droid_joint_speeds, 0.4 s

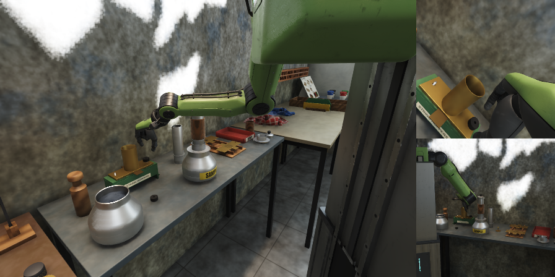R joints -7 36 100 -55 38, 469 -434 173, 10 -24 -97, 90 -39 19, 27, tips 15 18 124, 15 76 125, 6 44 74, -10 40 66. Torso joints 917. Base. Camera 170 320 480, 8 -94 -34, -100 -7 -2

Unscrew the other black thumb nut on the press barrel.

[0.19, -0.02, -0.20, -0.24, 0.75, 0.72, 0.000, 0.000, 0.000, 0.000, 0.000, 0.000, 0.000, 0.000, 0.000, 0.000, 0.000, 0.000, 0.000, 0.000, 0.000, 0.000]
